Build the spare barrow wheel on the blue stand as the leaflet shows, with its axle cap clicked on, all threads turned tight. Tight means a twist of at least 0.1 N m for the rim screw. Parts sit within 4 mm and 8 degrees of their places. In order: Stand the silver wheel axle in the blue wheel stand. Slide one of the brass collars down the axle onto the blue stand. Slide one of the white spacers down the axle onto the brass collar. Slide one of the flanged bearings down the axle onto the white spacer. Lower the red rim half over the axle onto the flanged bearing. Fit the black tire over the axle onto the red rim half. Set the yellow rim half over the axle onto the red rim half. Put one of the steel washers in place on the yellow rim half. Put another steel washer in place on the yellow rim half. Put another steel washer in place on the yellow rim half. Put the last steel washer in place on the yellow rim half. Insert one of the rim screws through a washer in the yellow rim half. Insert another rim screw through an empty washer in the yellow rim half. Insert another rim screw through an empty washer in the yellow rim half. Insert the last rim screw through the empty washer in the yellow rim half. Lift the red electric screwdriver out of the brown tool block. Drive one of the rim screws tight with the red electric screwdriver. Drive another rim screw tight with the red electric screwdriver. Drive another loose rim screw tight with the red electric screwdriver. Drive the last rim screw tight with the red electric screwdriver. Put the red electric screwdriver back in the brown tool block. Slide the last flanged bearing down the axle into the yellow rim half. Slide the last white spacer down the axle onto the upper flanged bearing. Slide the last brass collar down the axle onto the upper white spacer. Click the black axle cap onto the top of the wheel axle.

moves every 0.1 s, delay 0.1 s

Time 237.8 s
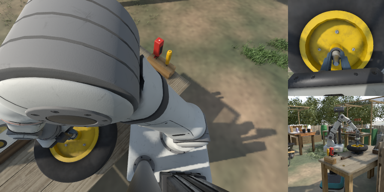C566 R420648265500600500563500578023e488524266 E502566

hold
R500499500500500501510
hold
R500500500500500500500
R500500500
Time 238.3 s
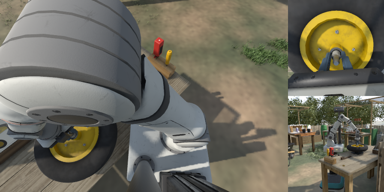C566 R420648265499600500563500578032e488524266 E502566

R500496500
R500488500
R500478500
R501467501
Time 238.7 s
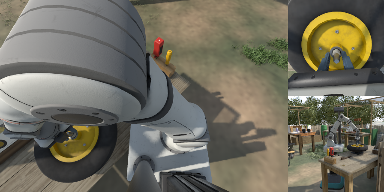C566 R420645265500600500563500578033e489523266 E502566

R506465512500500500516
R513471532
R519484548
R522498556
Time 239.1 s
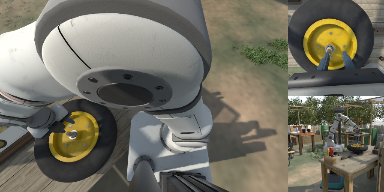C566 R424632274499600500563501578040e499518269 E502566

R524508558
R524513558
R524516558
R524517558
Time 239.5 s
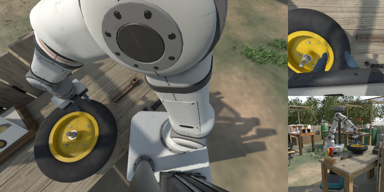C566 R434635299499600499563501578049e504517277 E502566

R523518558
R523519557
R524519557
R524518558
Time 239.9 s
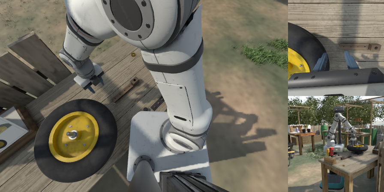C566 R444643324499600499563501578049e503519288 E502566

R523518558
R523519558
R523519558
R523519558
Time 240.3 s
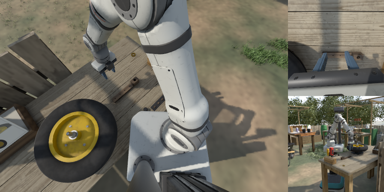C566 R454650349499600499563501578049e502524302 E502566

R523519558
R523520558
R523520557
R523520557
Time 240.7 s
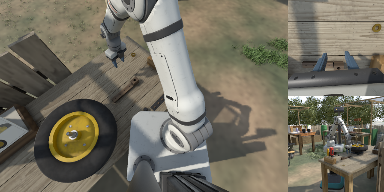C566 R464659374499600499563501578049e502532318 E502566

R523521557501500499500
R523522557
R521522554
R519522549
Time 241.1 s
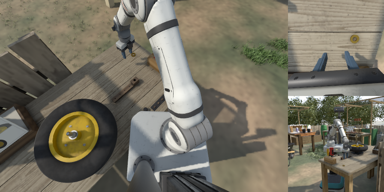C566 R474668399500600500563501578049e505545334 E502566

R515519538
R510516525
R505510514
hold
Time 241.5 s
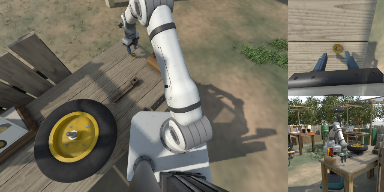C566 R479675413500600500563500578049e507557346 E502566

hold
hold
R500508500
R500516500
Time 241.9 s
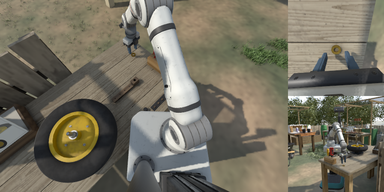C566 R480676414500600500563500578049e507558347 E502566

R500519500
R500517500
R500514500
R500510500
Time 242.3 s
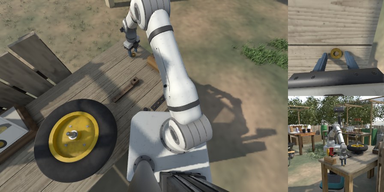C566 R480684414500600500563500578049e506562349 E502566

R500505499
hold
R500500500
R500500500500500500478
hold
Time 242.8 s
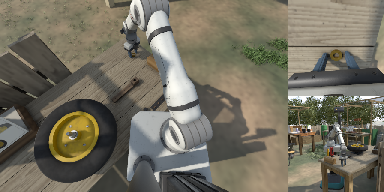C566 R480686414500600500563500578049e506564350 E502566

hold
hold
hold
hold
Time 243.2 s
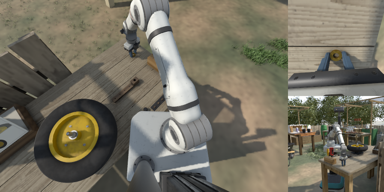C566 R480686414500600500563500578033e506564350 E502566

R500499500500500500493
R500499500500500500504
hold
R500500500
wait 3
R500495499
R499489497
R495482489
R491476478
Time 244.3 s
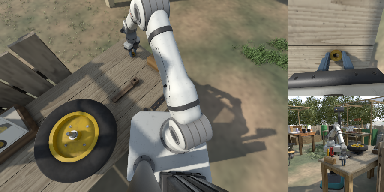C566 R479684414500600500563500578033e506562349 E502566

R485472464
R481472454
R479474449
R478475448
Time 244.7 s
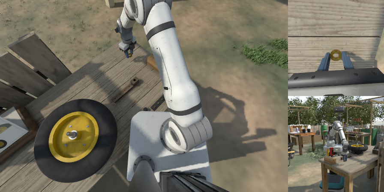C566 R474673400500600501563500578033e504549338 E502566

R478476447
R478476446
R478477446
R477477446
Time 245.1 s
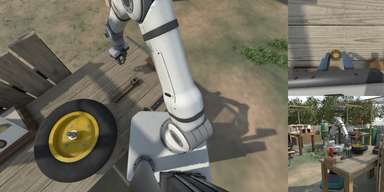C566 R464662377500600501563499578033e501536322 E502566

R477478446
R478478446
R478479446
R477479447
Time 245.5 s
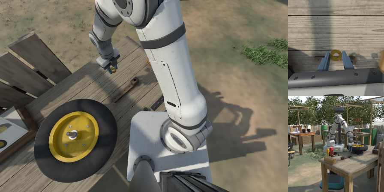C566 R455652353500600501563499578033e501526306 E502566

R476479446
R477479446
R477479446
R477479446
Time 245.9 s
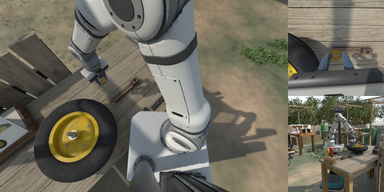C566 R445643329500600501563499578033e502520292 E502566

R476479446
R476480446
R476480445
R476481445
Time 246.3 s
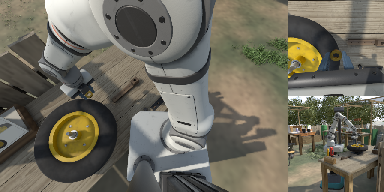C566 R435634306500600501563499578033e504517280 E502566

R476481445
R476482446
R478485450
R480489456
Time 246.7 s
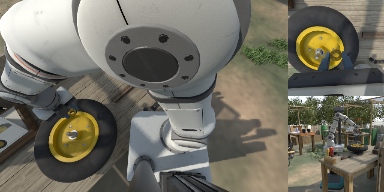C566 R426626282500600501563499578033e504516272 E502566

R485494467
R490499479
R495501490
hold
